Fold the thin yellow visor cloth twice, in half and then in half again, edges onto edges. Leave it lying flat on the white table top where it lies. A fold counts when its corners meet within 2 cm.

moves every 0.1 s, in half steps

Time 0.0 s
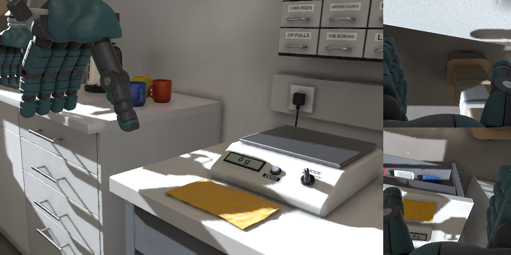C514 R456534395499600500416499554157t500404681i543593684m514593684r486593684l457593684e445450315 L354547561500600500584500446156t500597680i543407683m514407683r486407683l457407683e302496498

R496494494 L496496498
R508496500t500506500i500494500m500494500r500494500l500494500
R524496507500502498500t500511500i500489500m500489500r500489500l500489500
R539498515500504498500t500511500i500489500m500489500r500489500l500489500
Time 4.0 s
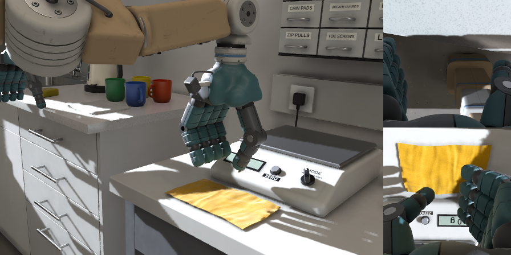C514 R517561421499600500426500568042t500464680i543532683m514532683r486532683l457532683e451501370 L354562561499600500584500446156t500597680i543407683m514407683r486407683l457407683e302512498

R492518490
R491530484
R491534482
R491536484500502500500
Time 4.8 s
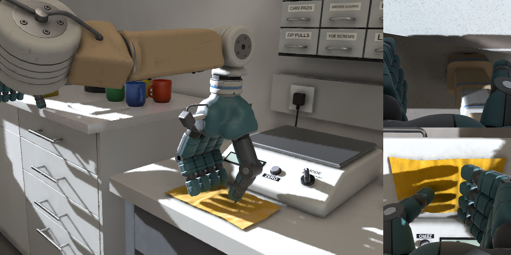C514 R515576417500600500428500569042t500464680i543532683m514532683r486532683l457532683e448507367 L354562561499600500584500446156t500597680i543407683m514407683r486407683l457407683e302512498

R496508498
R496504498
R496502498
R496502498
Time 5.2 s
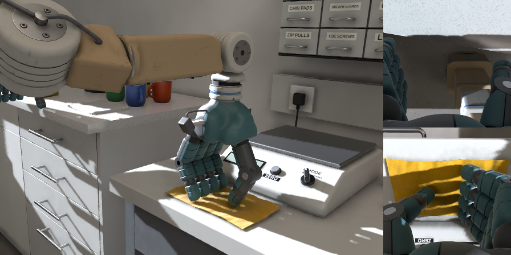C514 R515578417500600500428500569042t500464680i543532683m514532683r486532683l457532683e448508368 L354562561499600500584500446156t500597680i543407683m514407683r486407683l457407683e302512498

R496504498
R496504500
R496506500
hold
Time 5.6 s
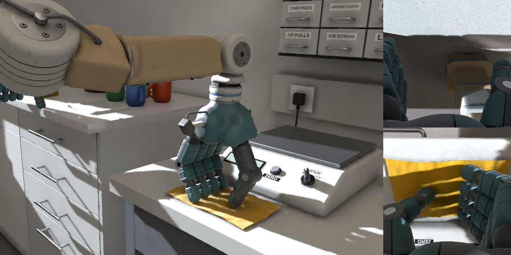C514 R515578417500600499428500569042t500464680i543532683m514532683r486532683l457532683e448508369 L353562561499600500584500446156t500597680i543407683m514407683r486407683l457407683e302512498

R496504498
hold
R496504498502500498500
hold
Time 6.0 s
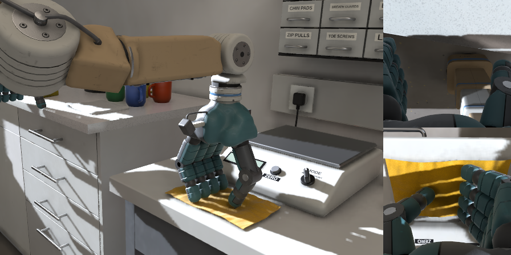C514 R516578417500600500427500569042t500464680i543532683m514532683r486532683l457532683e448508369 L354562561499600500584500446156t500597680i543407683m514407683r486407683l457407683e302512498

hold
Rt500503500i500497500m500497500r500497500l500497500
Rt500505500i500496500m500496500r500496500l500496500
Ri500496500m500496500r500496500l500496500
Rt500505500i500496500m500496500r500496500l500496500
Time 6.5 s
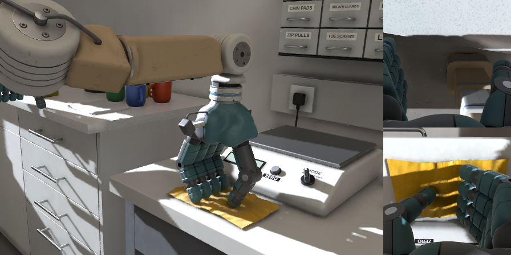C514 R516578417500600500428500569036t500467680i543529683m514529683r486529683l457529683e448508368 L354562561499600500584500446156t500597680i543407683m514407683r486407683l457407683e302512498

R494504498t500505500i500496500m500496500r500496500l500496500
Ri500496500m500496500r500496500l500496500
Rt500504500i500496500m500496500r500496500l500496500
Rt500504500i500496500m500496500r500496500l500496500
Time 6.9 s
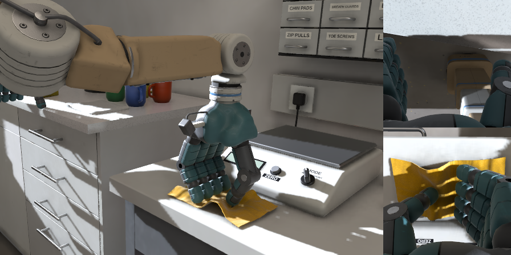C514 R516578417500600500428500569028t500471680i543525683m514525683r486525683l457525683e448508368 L354562561499600500584500446156t500597680i543407683m514407683r486407683l457407683e302512498

Rt500504501i500496501m500496501r500496501l500496501
Rt500504501
Rt500504500i500496500m500496500r500496500l500496500
Rt500505500i500495500m500495500r500495500l500495500
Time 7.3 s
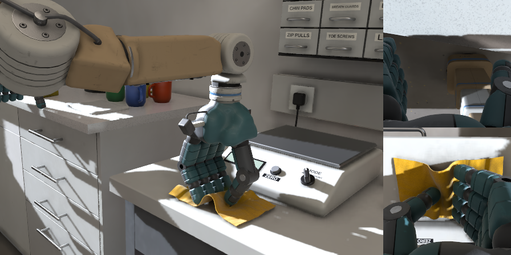C514 R516578417500600500428500569020t500475680i543520683m514520683r486520683l457520683e448508368 L354562561499600500584500446156t500597680i543407683m514407683r486407683l457407683e302512498

Rt500505500i500495500m500495500r500495500l500495500
Rt500505500i500496500m500496500r500496500l500496500
Rt500505500i500496500m500496500r500496500l500496500
Rt500505500i500496500m500496500r500496500l500496500
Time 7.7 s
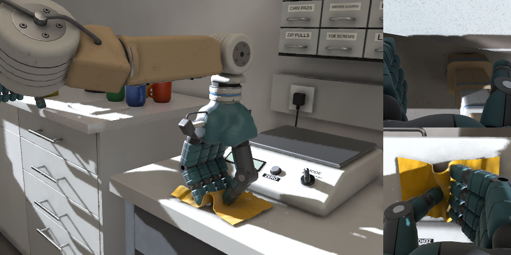C514 R516578417500600500428501569010t500480680i543515683m514515683r486515683l457515683e448508368 L354562561499600500584500446156t500597680i543407683m514407683r486407683l457407683e302512498

Rt500504500i500496500m500496500r500496500l500496500
Rt500504500i500496500m500496500r500496500l500496500
Rt500504500i500496500m500496500r500496500l500496500
Rt500504501i500496501m500496501r500496501l500496501
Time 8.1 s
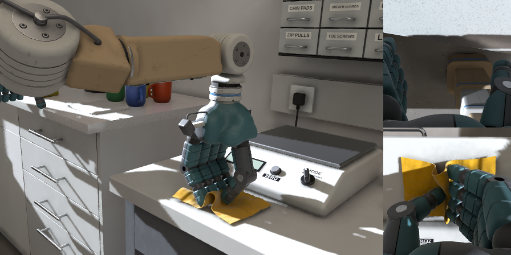C514 R516578417501600500428501569000t500484680i543510683m514510683r486510683l457510683e448508368 L354562561499600500584500446156t500597680i543407683m514407683r486407683l457407683e302512498

Rt500504501i500496501m500496501r500496501l500496501
Rt500504500i500496500m500496500r500496500l500496500
Rt500501500i500499500m500499500r500499500l500499500
Rt500509496i500496498m500496498r500496498l500496498
Rt500516493i500493497m500493497r500493497l500493497
Rt500521490i500491496m500491496r500491496l500491496
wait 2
R494502498
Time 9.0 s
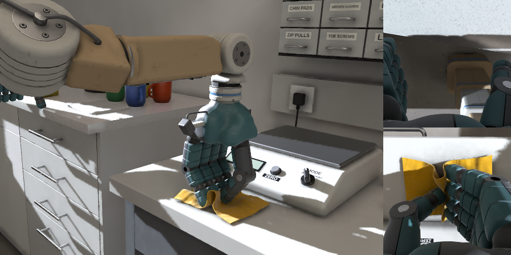C514 R516578417501600500428501569000t500486680i543507683m514507684r486507684l457507683e448508368 L354562561499600500584500446156t500597680i543407683m514407683r486407683l457407683e302512498

R496488496
R498472494500498498500
R500456494
R502450490498496498500
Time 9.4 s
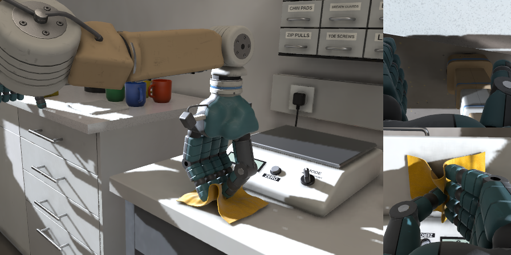C514 R516574416501600499427501568000t500486680i543507684m514507684r486507684l457507683e448507366 L354562561499600500584500446156t500597680i543407683m514407683r486407683l457407683e302512498

R506452488496496496500
R510454486496496494500
R517454481494494492500
R521456477492494488500
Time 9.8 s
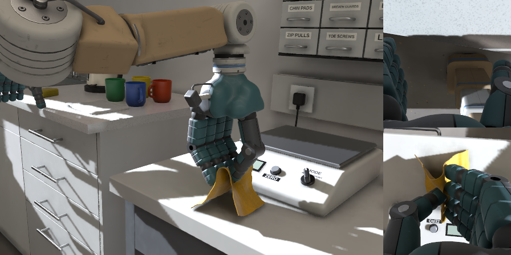C514 R519565414505600497425506566000t500486680i543507684m514507684r486507684l457507683e450503364 L354562561499600500584500446156t500597680i543407683m514407683r486407683l457407683e302512498

R523456475490494486500
R523460475490494488500
R519466479492496490500
R513474484494496490500
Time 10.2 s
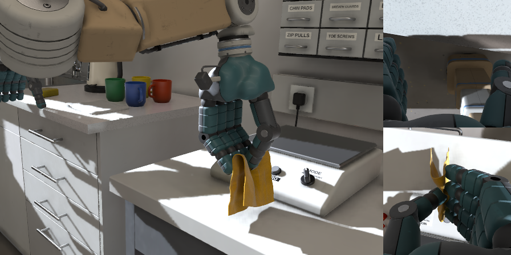C514 R525557408514598489423518561000t500486680i543507683m514507684r486507684l457507683e452501363 L354562561499600500584500446156t500597680i543407683m514407683r486407683l457407683e302512498

R506484490496498494500
hold
hold
hold
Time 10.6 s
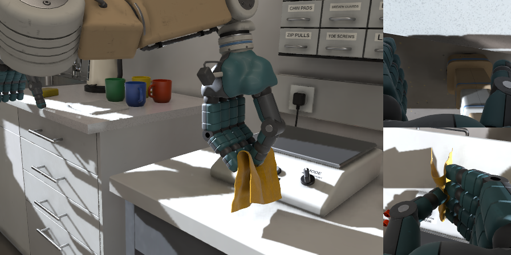C514 R527555407517598488422521560000t500486680i543507683m514507684r486507684l457507683e452500362 L354562561499600500584500446156t500597680i543407683m514407683r486407683l457407683e302512498

hold
hold
R492492498
hold
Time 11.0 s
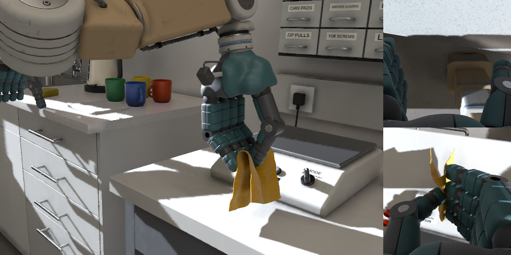C514 R526555407517598488422521560000t500486680i543507684m514507684r486507684l457507683e452500362 L354562561499600500584500446156t500597680i543407683m514407683r486407683l457407683e302512498

hold
hold
hold
R494494498
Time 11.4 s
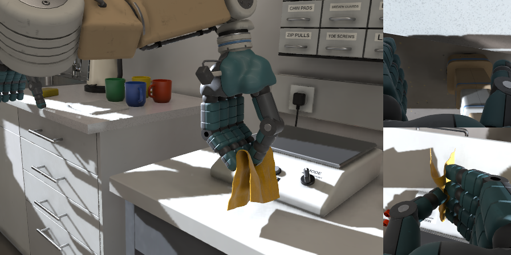C514 R526555407517598488422521560000t500486680i543507684m514507684r486507684l457507683e452500362 L354562561499600500584500446156t500597680i543407683m514407683r486407683l457407683e302512498

hold
hold
hold
hold
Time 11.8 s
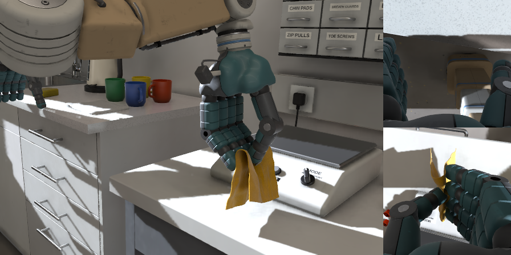C514 R526555407517598488422521560000t500486680i543507684m514507684r486507684l457507683e452500361 L354562561499600500584500446156t500597680i543407683m514407683r486407683l457407683e302512498

hold
hold
hold
R496496498
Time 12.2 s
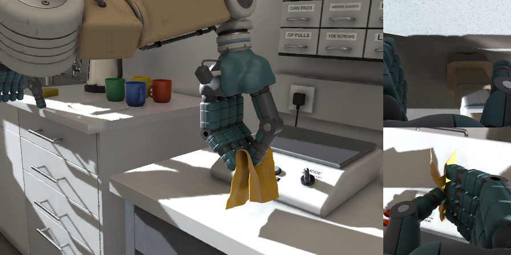C514 R526555407517598488422521560000t500486680i543507684m514507684r486507684l457507683e452500361 L354562561499600500584500446156t500597680i543407683m514407683r486407683l457407683e302512498

R494502502496500494500
R488508504490500488500
R484512507487500484500
R484512509489500484500
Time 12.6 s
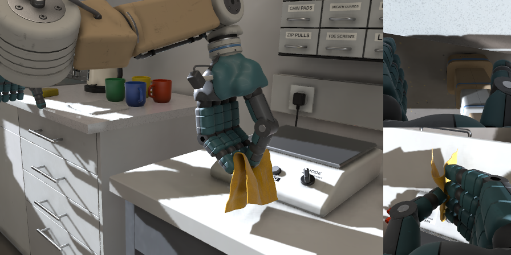C514 R525557408524595482424530558000t500486680i543507683m514507684r486507684l457507683e450505362 L354562561499600500584500446156t500597680i543407683m514407683r486407683l457407683e302512498

R480512511494500490500
R476512513496500494500
R475514515498500496500
R471516519
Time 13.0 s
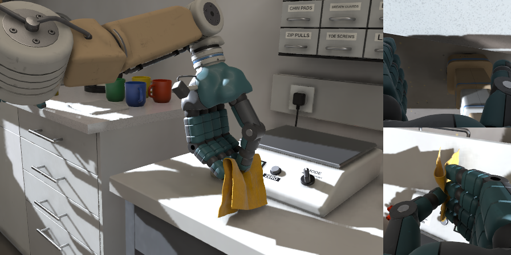C514 R520561411529593478426536557000t500486680i543507684m514507684r486507684l457507683e446511364 L354562561499600500584500446156t500597680i543407683m514407683r486407683l457407683e302512498

R471520519
R469526519
R471530519500500502500
R471532519502500504500
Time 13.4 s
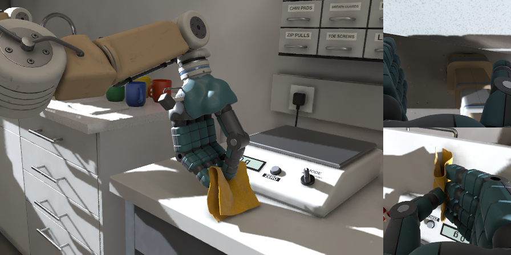C514 R515567416529593478426536557000t500486680i543507684m514507684r486507684l457507683e443516367 L354562561499600500584500446156t500597680i543407683m514407683r486407683l457407683e302512498

R473528519504500504500
R473526515504500504500
R473522517504500504500
R475518517504500504500
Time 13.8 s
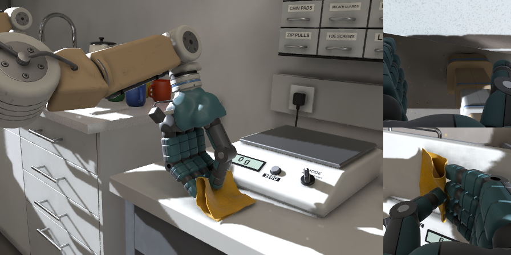C514 R509574420526595481425532558000t500486680i543507684m514507684r486507684l457507683e440520368 L354562561499600500584500446156t500597680i543407683m514407683r486407683l457407683e302512498

R477512515502500504500
R480510511502500504500
hold
R496498500
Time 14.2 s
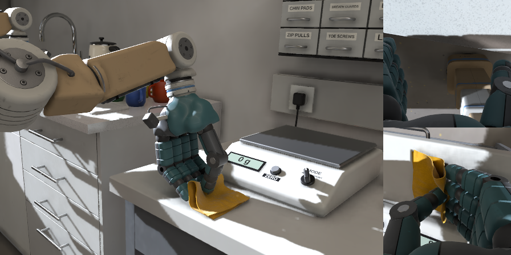C514 R506577423524596482424530558000t500486680i543507684m514507684r486507684l457507683e438521370 L354562561499600500584500446156t500597680i543407683m514407683r486407683l457407683e302512498

hold
hold
R496494500t500519490
R494494500t500512494i500497498m500497498r500497498l500497498
R494494500t500499498i500508499m500508499r500508499l500508499
